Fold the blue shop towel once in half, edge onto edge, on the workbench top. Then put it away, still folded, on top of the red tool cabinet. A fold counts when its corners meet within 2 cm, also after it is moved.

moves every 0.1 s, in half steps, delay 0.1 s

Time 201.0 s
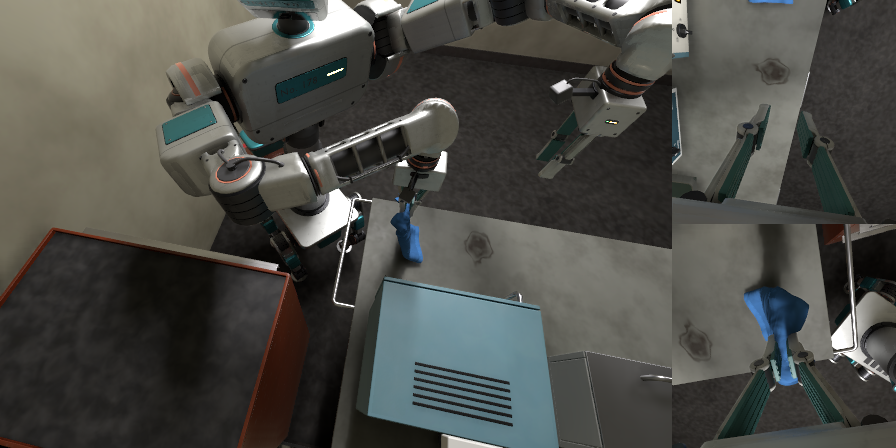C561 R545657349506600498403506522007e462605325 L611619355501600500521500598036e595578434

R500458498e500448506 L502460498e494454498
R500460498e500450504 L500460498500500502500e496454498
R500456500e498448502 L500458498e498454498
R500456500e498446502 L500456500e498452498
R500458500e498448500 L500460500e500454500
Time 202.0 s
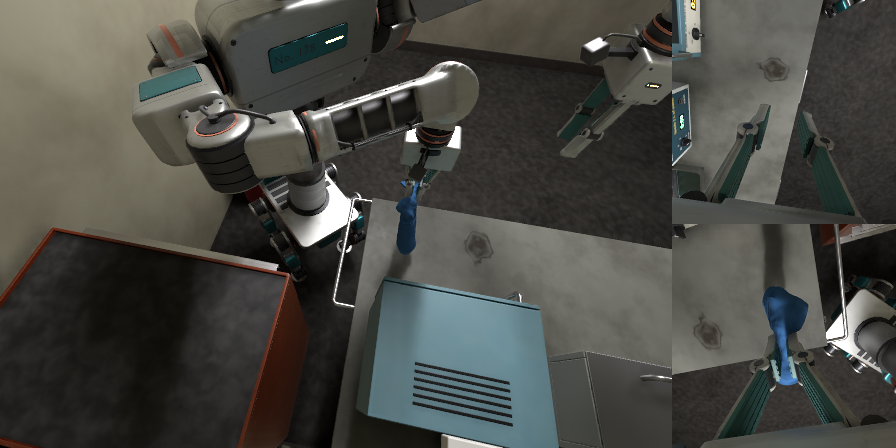C561 R545641349505600499403505522007e461585326 L611603355500600500521500598036e594559434

hold
hold
hold
hold
hold
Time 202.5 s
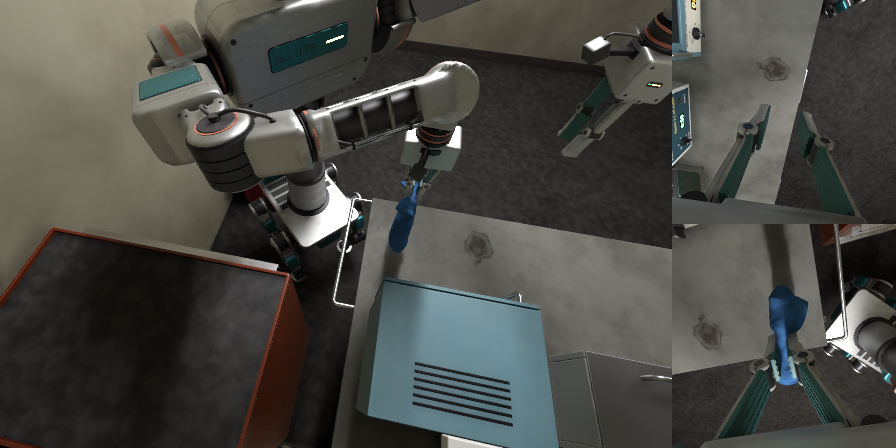C561 R545641349505600499403505522007e461585326 L611603355500600500521500598036e594559434

hold
R500498500
R506492494
R509482486500498500500
R491478476500496500500
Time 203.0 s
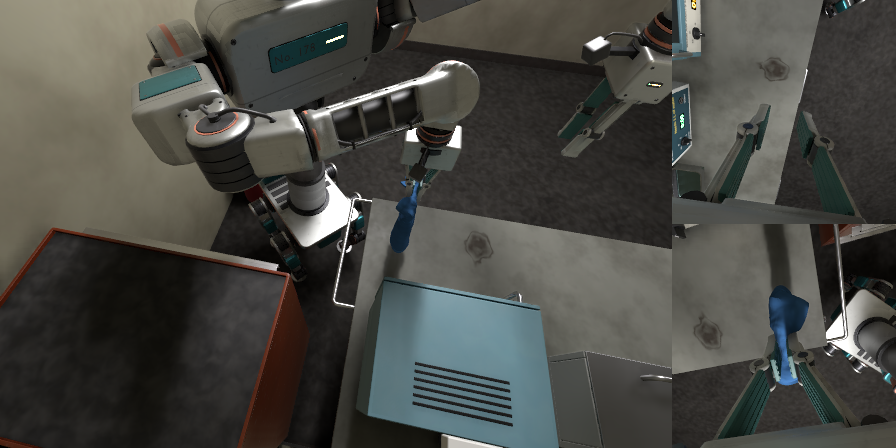C561 R545641349505600499403505522007e461584326 L611603355500600500521500598036e594559434

R465480466500494500500
R436484457500490502500
R416486452500486502500
R400488447500484502500
R390488445500482502500 L500500500
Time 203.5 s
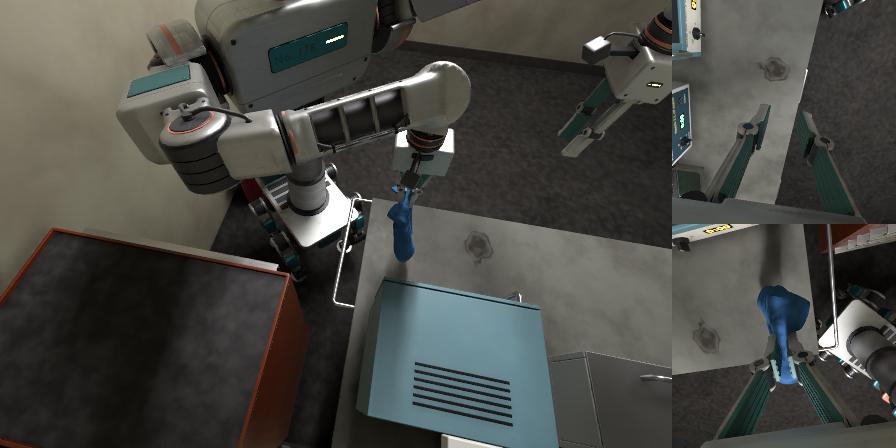C561 R539637343505600499402505517007e453582322 L611603355500600500521500598036e594559434

R384488443500480504500
R383488441500478504500
R383488441500478504500
R383488441500478504500
R383488441500480504500
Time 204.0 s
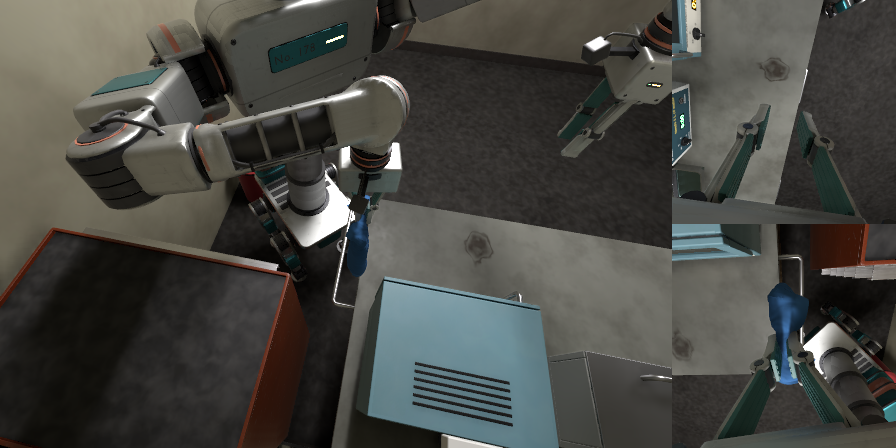C561 R512634329504600499400504501007e427580315 L611603355500600500521500598036e594559434

R383488441500480504500
R383488441500480504500
R383488441500478504500
R383488441500478504500
R383490441500480504500
